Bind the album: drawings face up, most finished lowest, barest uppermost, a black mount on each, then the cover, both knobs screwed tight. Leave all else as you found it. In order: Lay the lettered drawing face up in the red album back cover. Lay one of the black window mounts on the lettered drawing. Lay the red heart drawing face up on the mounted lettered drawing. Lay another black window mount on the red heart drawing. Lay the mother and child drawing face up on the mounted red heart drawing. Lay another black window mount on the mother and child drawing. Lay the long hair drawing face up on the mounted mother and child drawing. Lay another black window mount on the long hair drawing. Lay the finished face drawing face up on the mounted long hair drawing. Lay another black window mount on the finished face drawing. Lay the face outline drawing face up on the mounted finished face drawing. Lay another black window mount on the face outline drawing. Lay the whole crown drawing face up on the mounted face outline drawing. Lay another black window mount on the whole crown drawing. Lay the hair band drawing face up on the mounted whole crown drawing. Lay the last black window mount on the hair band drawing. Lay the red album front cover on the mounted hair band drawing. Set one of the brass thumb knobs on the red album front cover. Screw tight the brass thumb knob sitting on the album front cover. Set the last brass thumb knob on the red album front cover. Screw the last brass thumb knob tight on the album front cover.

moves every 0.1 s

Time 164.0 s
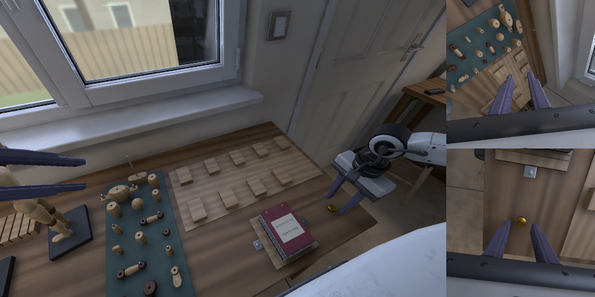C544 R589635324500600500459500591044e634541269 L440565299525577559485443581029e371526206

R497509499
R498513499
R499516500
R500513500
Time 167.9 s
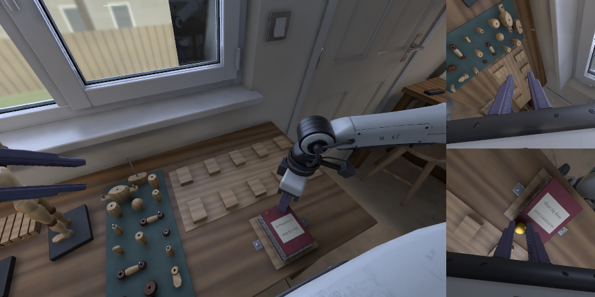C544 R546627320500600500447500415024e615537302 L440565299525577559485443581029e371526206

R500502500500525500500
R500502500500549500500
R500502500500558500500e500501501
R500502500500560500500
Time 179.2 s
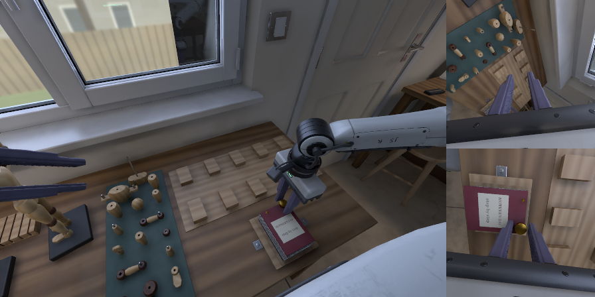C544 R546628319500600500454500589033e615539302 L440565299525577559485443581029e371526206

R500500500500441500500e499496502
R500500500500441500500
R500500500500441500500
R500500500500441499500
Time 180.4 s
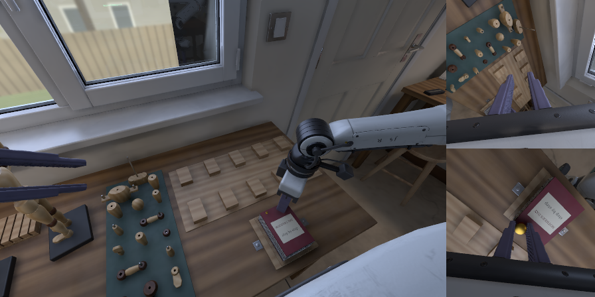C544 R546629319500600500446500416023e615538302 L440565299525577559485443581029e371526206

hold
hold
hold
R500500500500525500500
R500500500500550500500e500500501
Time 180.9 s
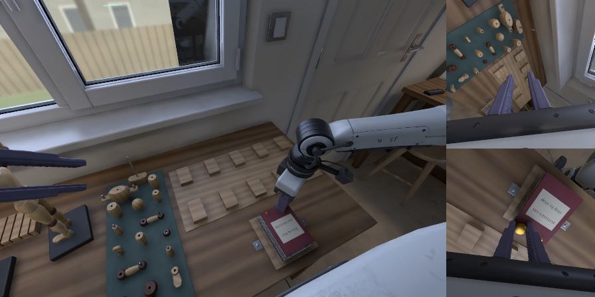C544 R546629319500600500427500432023e615538302 L440565299525577559485443581029e371526206

R500500500500558500500
R500500500500558500500
R500500500500559500500
R500500500500559500500e501499501
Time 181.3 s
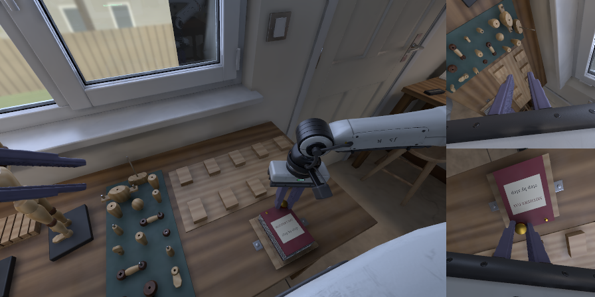C544 R546629319500600500400500502023e615539302 L440565299525577559485443581029e371526206

R500500500500559500500
R500500500500559500500
R500500500500559500500
R500500500500560500500e501500500
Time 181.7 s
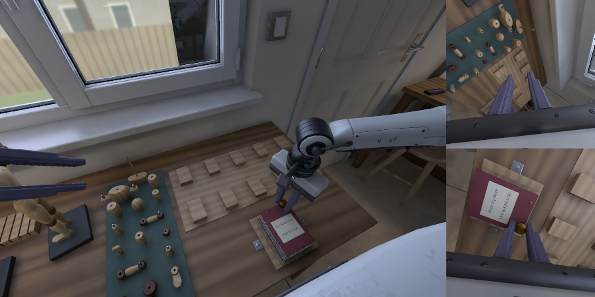C544 R546628319500600500448500585023e615539302 L440565299525577559485443581029e371526206

R500500500500560500500
R500500500500559500500
R500500500500559501500
R500500500500559501500e501500499
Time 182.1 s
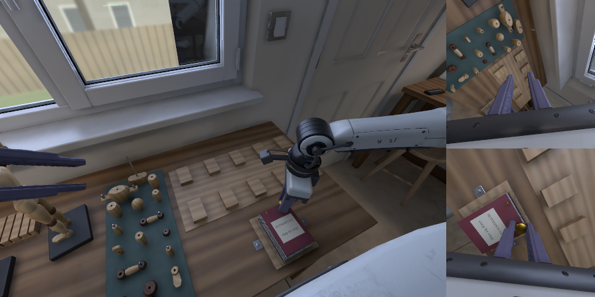C544 R546629319500600500534500594023e615539302 L440565299525577559485443581029e371526206

R500500500500559500500
R500500500500559500500
R500500500500559500500
R500500500500559500500e500501500
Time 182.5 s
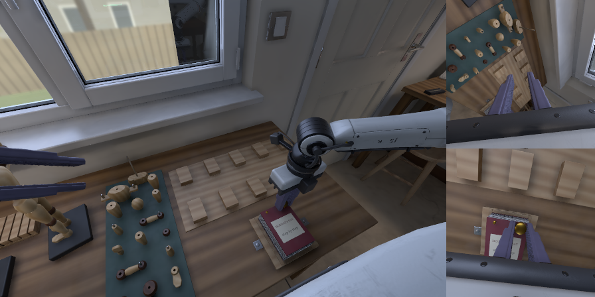C544 R546628319500600500590500544023e615540301 L440565299525577559485443581029e371526206

R500500500500559500500
R500500500500559500500
R500500500500559500500e500498501
R500500500500559500500
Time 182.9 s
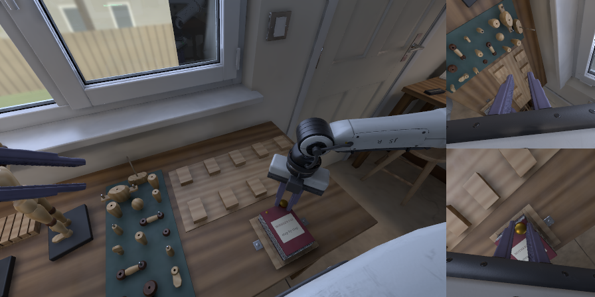C544 R546628320500600500591500458023e615540301 L440565299525577559485443581029e371526206

R500500500500559500500
R500500500500557500510
R500500500500548500500
R500500500500536500500
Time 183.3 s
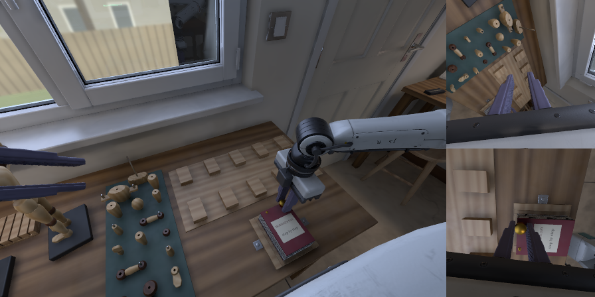C544 R546628320500600500531500405023e615541301 L440565299525577559485443581029e371526206

R500500500500520501500
hold
hold
hold
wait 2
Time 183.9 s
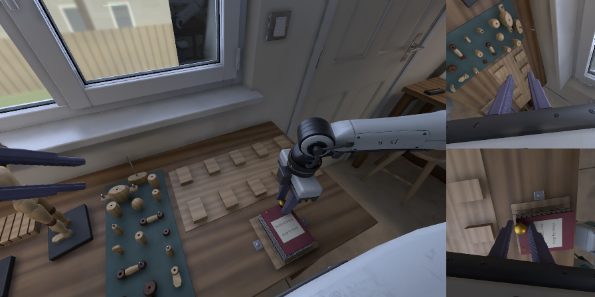C544 R546628320500600500514500401033e616541301 L440565299525577559485443581029e371526206

R500500500500475500500
R500500500500450500500e498496502
R500500500500442499500
R500500500500441500500
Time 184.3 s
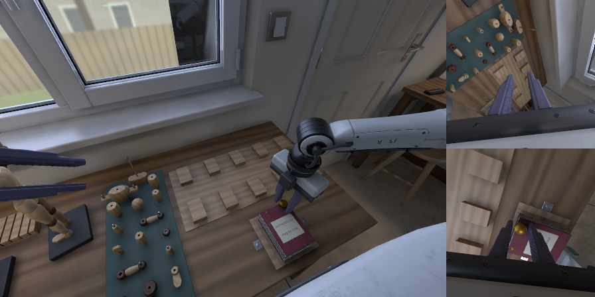C544 R546629320500600500566500425033e615540301 L440565299525577559485443581029e371526206

R500501499500441500500
R500500500500441500500
R500500500500441500500e500497501
R500500500500441500500
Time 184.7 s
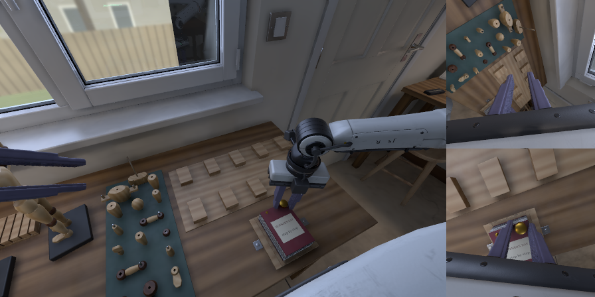C544 R546629319500600500600500504033e615540302 L440565299525577559485443581029e371526206

R500500500500441500500
R500500500500441500500
R500500500500441501500e501496500
R500500500500441501500
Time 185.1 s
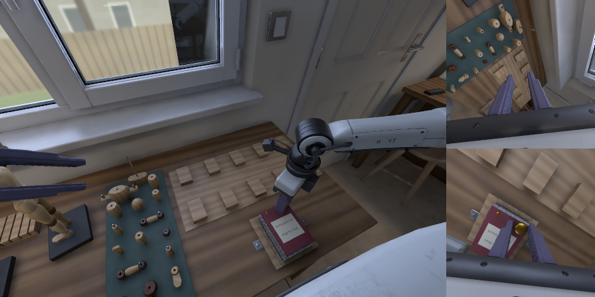C544 R546629319500600500560500580033e615539302 L440565299525577559485443581029e371526206

R500500500500441500500
R500500500500441500500
R500500500500441500500
R501500500500441500500e499497501
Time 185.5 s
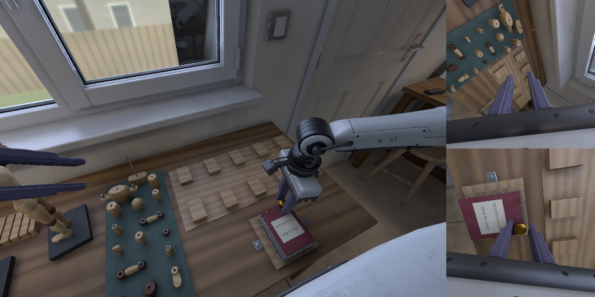C544 R546628319500600500486500599033e615539302 L440565299525577559485443581029e371526206

R500500500500441500500
R500500500500441500500
R500500500500441500500
R500500500500441500500
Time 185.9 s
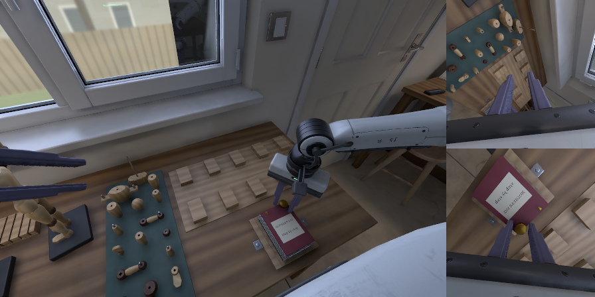C544 R546629319500600500409500541033e615539302 L440565299525577559485443581029e371526206

R500500500500441500500e499497502
R500500500500441500500
R500500500500441500500
R500500500500443500480
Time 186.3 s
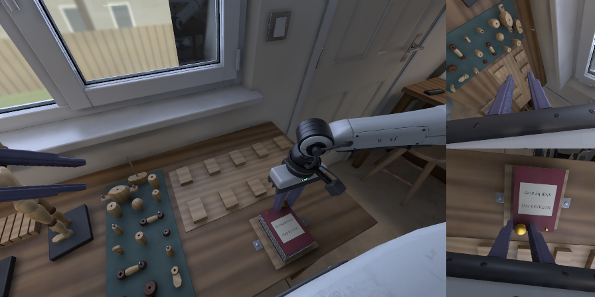C544 R546629319500600500410500455033e615538302 L440565299525577559485443581029e371526206

R500500500501453500500e500497501
R500500500500465500500
R500500500500480500500
hold
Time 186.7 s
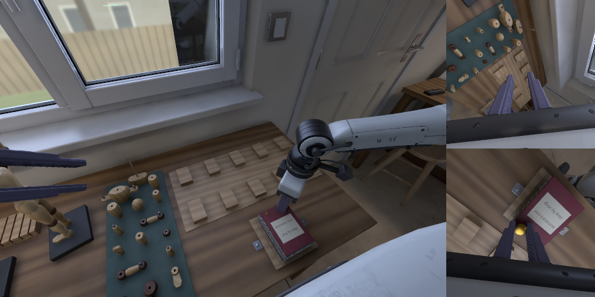C544 R546629319500600500446500416023e615538302 L440565299525577559485443581029e371526206

hold
R500500500
hold
hold
R500500500500525500500
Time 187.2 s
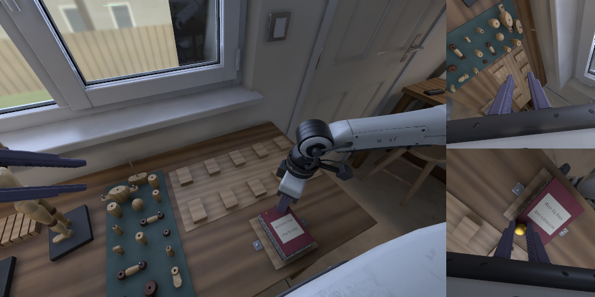C544 R546629319500600500443500418023e615538302 L440565299525577559485443581029e371526206

R500500500500549500500
R500500500500558500500
R500500500500559500500e500500501
R500500500500559500500
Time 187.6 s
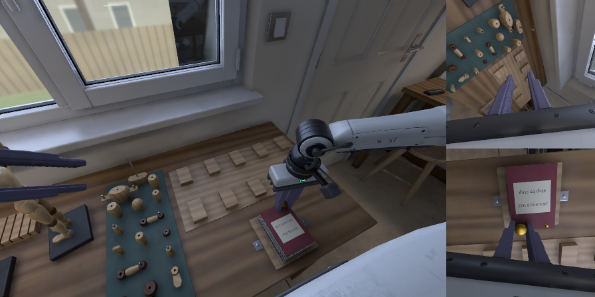C544 R546629319500600500400500491023e615538302 L440565299525577559485443581029e371526206

R500500500500559500500
R500500500500559500500
R500500500500559500500e501500500
R501500500500559500500
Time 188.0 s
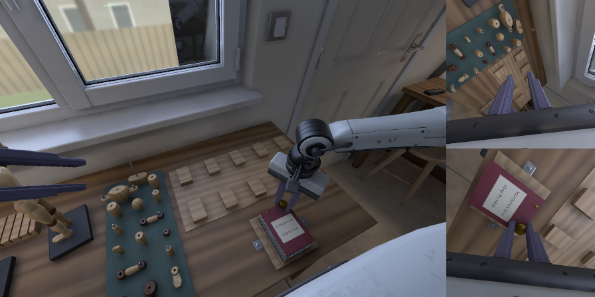C544 R546629319500600500430500571023e615539302 L440565299525577559485443581029e371526206

R500500500500559500500
R500500500500560500500e501500500
R500500500500560500500
R500500500500559500500
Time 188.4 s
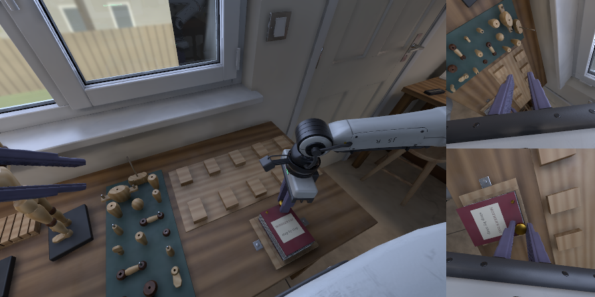C544 R546629320500600500512500599023e615539302 L440565299525577559485443581029e371526206

R500500499500559500500
R500500499500559500500e501499500
R500500499500559500500
R500500499500559500500
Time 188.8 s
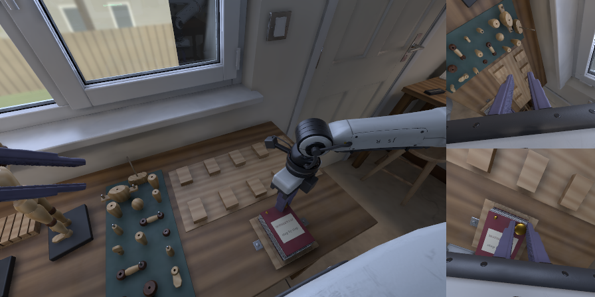C544 R546629320500600500585500553023e615539302 L440565299525577559485443581029e371526206

R501500499500559500500
R500500499500559500500
R500500499500559500500e499499501
R500500499500559500500
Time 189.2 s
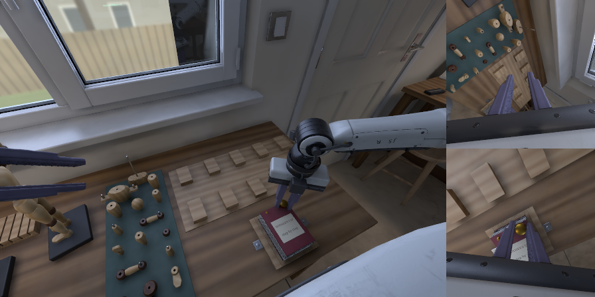C544 R546629320500600500595500468023e615540302 L440565299525577559485443581029e371526206

R500500499500559500500
R500500499500559500500
R500500499500557500510
R500500499500548500500
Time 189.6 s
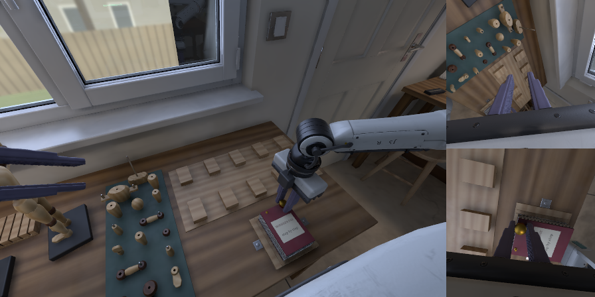C544 R546629319500600500538500407023e616541301 L440565299525577559485443581029e371526206

R500500499500535500500e499498501
R499500500500519500500
hold
R500500500500501500500
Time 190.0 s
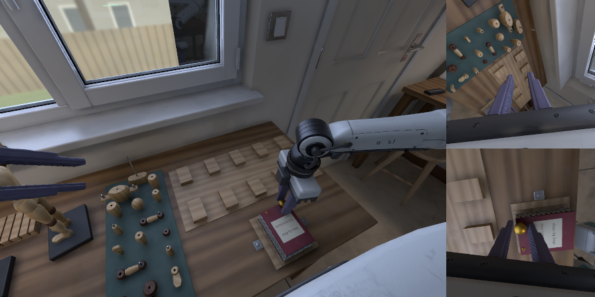C544 R546629319500600500514500401033e615541302 L440565299525577559485443581029e371526206

hold
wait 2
R500500501500476500500
R500500501500451500500
R500500500500442500500
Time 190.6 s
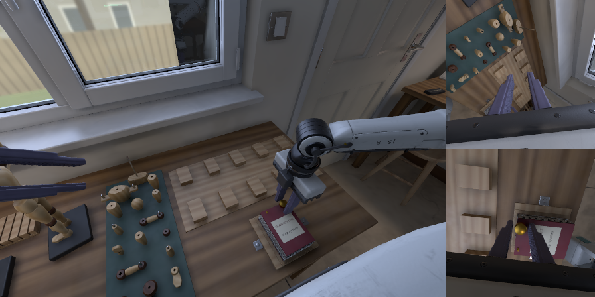C544 R546629319500600500548500412033e615541301 L440565299525577559485443581029e371526206

R500500500500442500500
R500500500500442500500e500496501
R500500500500442500500
R500500500500442501500
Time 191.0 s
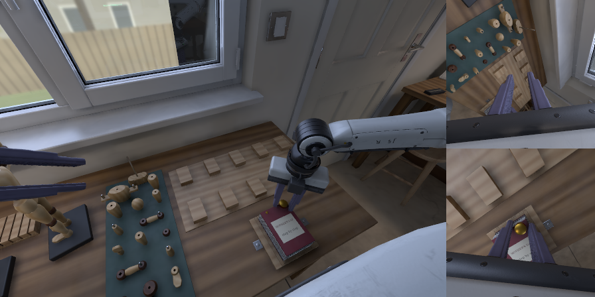C544 R546629319500600500598500480033e615540302 L440565299525577559485443581029e371526206

R500500500500442500500
R500500500500442500500
R500500500500442500500e500496501
R500500500500442500500
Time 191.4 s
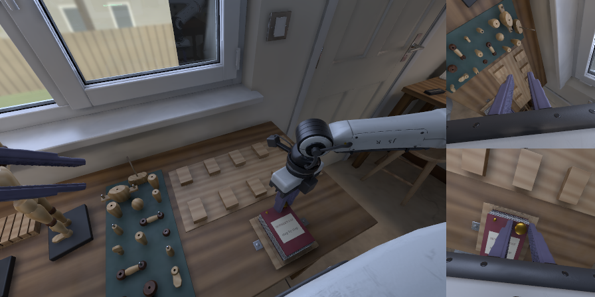C544 R546629319500600500578500562033e615540302 L440565299525577559485443581029e371526206

R500500500500441500500
R500500500500441500500
R500500500500442500500
R500500500500442500500e500497501
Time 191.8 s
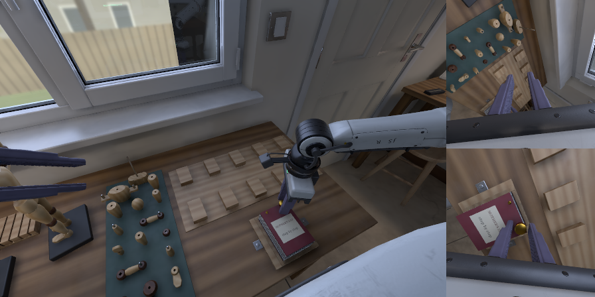C544 R546629319500600500501500600033e615540302 L440565299525577559485443581029e371526206

R500500500500442500500
R500500500500442500500
R500500500500442500500
R501500500500442500500e499496502
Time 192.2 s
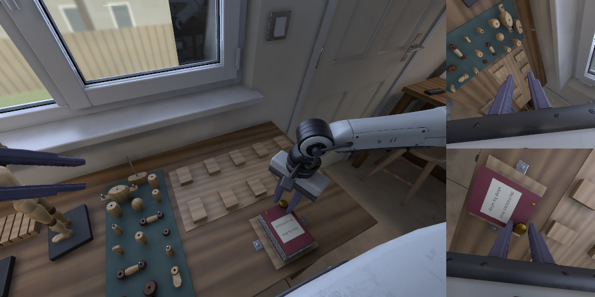C544 R546629319500600500424500565033e615539302 L440565299525577559485443581029e371526206

R501500500500442500500
R500500500500442500500
R500500500500442500500
R500500500500442500500
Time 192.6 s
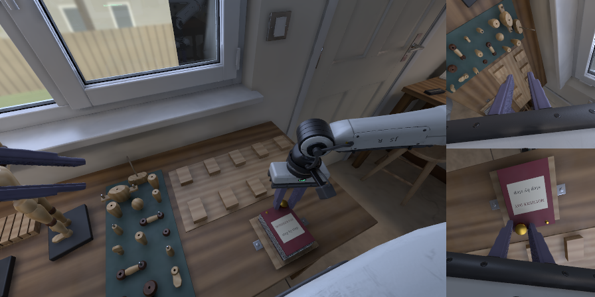C544 R546629319500600500401500483033e615538302 L440565299525577559485443581029e371526206

R500500500500445500481e498498503
R500500500500459500500
R500500500501476500500
R500500500500490500500
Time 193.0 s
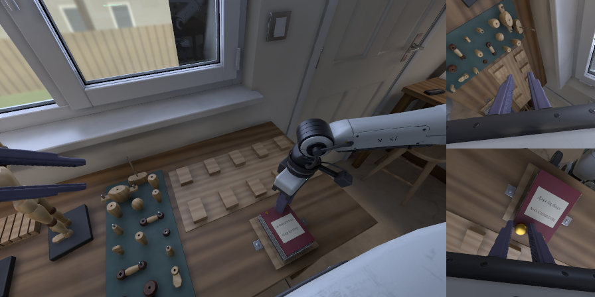C544 R546629319500600500429500429033e615537302 L440565299525577559485443581029e371526206

R500500500500497500500
hold
hold
hold
hold
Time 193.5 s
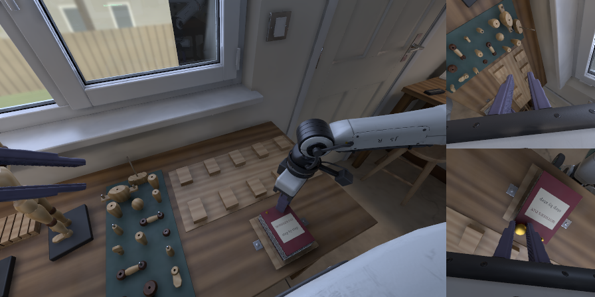C544 R546629319500600500431500428024e615537302 L440565299525577559485443581029e371526206

R500500500500524500500
R500500500500549500500
R500500500500557500500e499500502
R500500500500557500500
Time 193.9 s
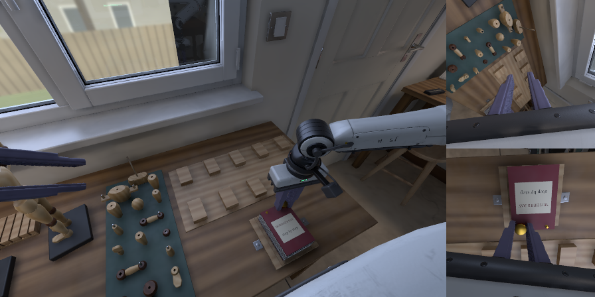C544 R546629319500600500403500476024e615538302 L440565299525577559485443581029e371526206

R500500500500558500500
R500500500500558500500
R500500500500558500500
R500500500499558500500e500499501
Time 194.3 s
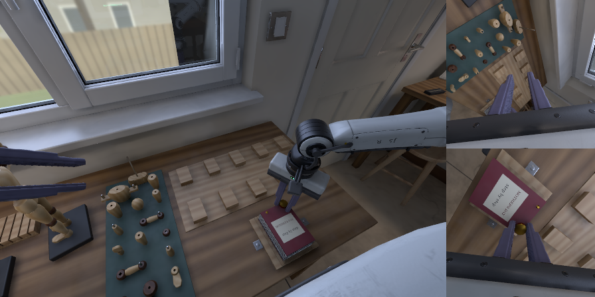C544 R546629319500600500426500568024e615539302 L440565299525577559485443581029e371526206

R500500500499558500500
R500500500500558500500
R500500500500558500500
R501500500500558500500
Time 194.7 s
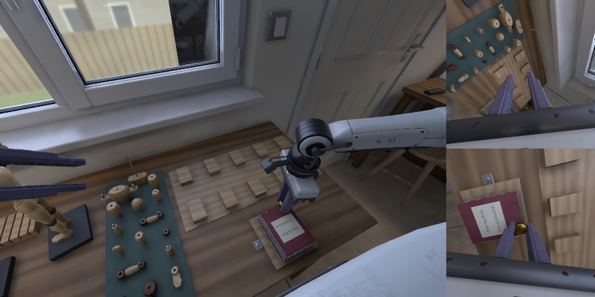C544 R546629320500600500504500600024e615539302 L440565299525577559485443581029e371526206

R501500500500558500500e502499499
R500500499500558500500
R500500499500558500500
R500500499500558500500
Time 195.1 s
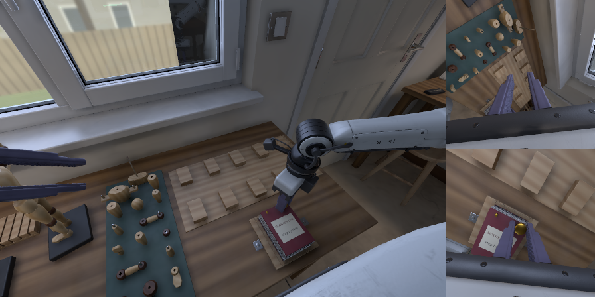C544 R546629320500600500579500561024e615540302 L440565299525577559485443581029e371526206

R500500499500558500500e501499500
R499500500500558500500
R499500500500558500500
R500500500500556501500
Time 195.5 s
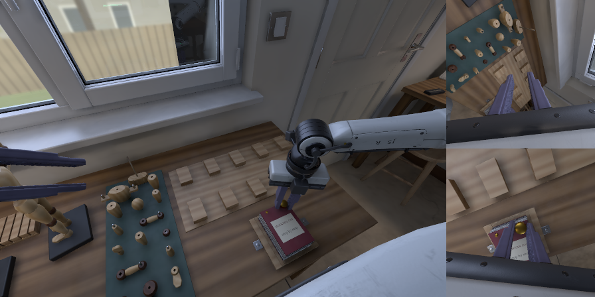C544 R546629319500600500598500480024e615540302 L440565299525577559485443581029e371526206

R500500500500542501500
R500500500500525500500
R500500500500511499500
hold
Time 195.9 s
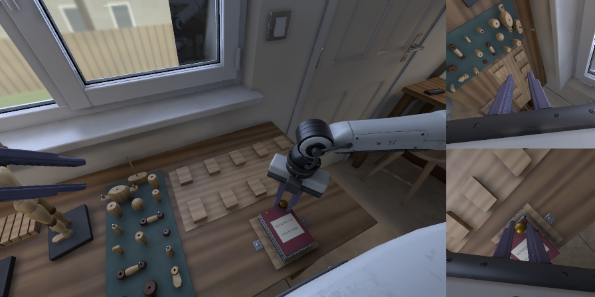C544 R546629319500600500587500450024e616541301 L440565299525577559485443581029e371526206

R500500500500501500500
hold
R500500500500503500500
R500500500500519500500
R500500500500535500500e500497501
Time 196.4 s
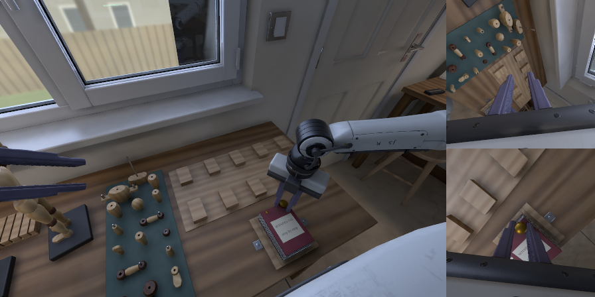C544 R546629319500600500580500440024e616541301 L440565299525577559485443581029e371526206

R500500500500543500500
R500500500500542500510
R501500500500533500509
R501500500499522500500
